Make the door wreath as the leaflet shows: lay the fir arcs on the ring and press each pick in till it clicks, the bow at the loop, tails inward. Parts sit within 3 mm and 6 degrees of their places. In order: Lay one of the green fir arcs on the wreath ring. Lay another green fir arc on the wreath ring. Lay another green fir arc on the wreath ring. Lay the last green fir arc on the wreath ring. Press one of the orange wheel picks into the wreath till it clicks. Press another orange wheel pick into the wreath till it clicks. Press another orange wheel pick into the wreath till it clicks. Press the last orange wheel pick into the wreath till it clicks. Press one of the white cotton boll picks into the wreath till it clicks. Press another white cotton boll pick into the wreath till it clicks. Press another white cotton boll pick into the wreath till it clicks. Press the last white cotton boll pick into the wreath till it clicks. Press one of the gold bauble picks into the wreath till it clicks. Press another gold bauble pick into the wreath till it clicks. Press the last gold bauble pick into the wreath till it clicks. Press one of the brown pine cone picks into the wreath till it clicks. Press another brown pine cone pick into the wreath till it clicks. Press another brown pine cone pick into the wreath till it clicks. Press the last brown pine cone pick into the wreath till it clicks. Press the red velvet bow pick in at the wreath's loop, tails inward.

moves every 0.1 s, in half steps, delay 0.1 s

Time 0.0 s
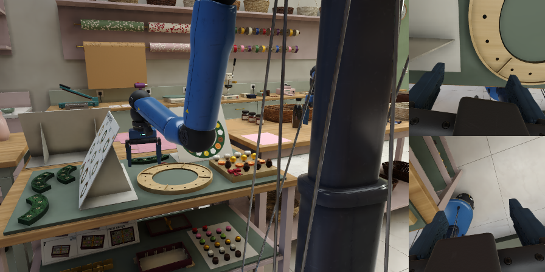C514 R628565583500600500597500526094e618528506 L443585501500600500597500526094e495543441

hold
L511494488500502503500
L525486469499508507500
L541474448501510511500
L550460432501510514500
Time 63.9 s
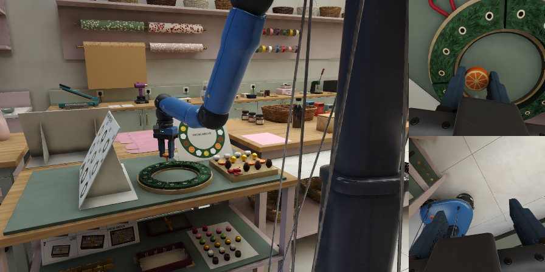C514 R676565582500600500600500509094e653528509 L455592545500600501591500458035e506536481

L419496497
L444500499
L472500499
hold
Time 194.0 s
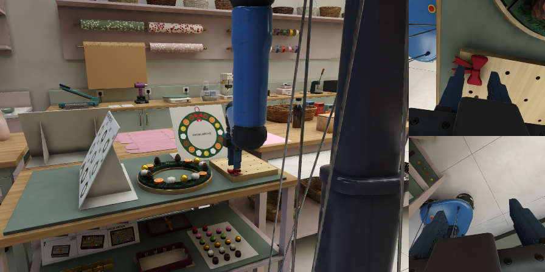C514 R676565582500600500600500509094e653528509 L528598529499600500461500592037e530544449

L501522498501498498500
L501526498
L501518498
L500510500
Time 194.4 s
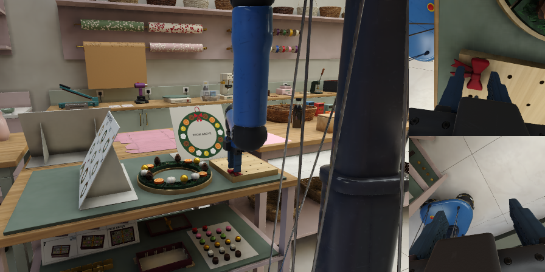C514 R676565582500600500600500509094e653528509 L528602528500600500460500592037e530544448

hold
hold
L500498500500500500463
hold
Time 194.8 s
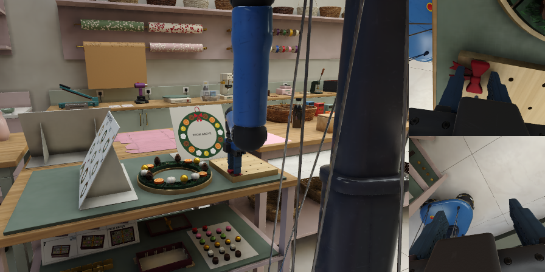C514 R676565582500600500600500509094e653528509 L528603528500600500460500592037e530544448

hold
hold
hold
hold
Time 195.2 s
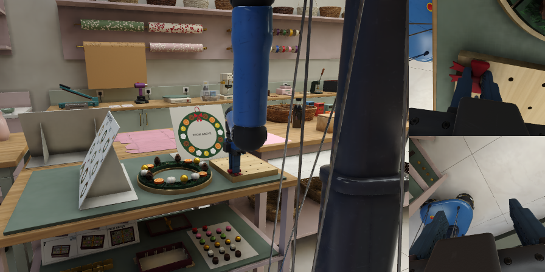C514 R676565582500600500600500509094e653528509 L528603528500600500460500592018e530544449

L500498500
L500484500
L500468500
L501454498
L494446501
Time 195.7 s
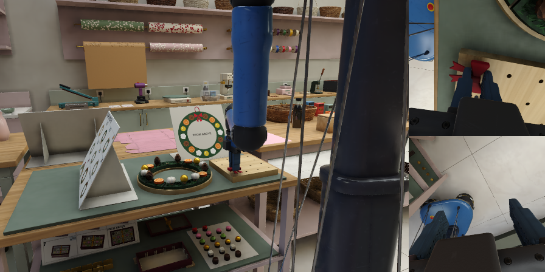C514 R676565582500600500600500509094e653528509 L528599529500600500460500592017e530544449

L469448512
L440456524
L418474534
L405490540
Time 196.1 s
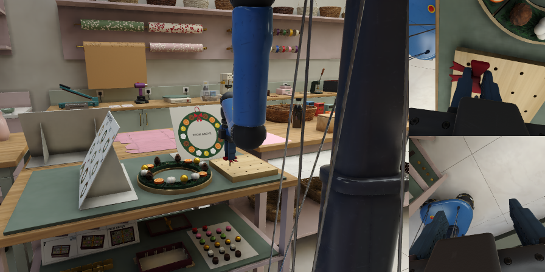C514 R676565582500600500600500509094e653528509 L522588531501600500460500592017e530544453

L399496541
L398498540
L400498539502502501500
L400498539
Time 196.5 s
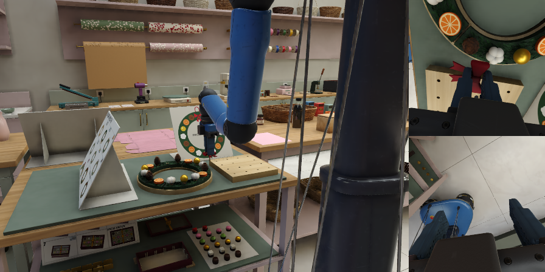C514 R676565582500600500600500509094e653528509 L500587540501600500460501592017e525543465

L400498539
L399496541499500502500
L399496541
L399496541
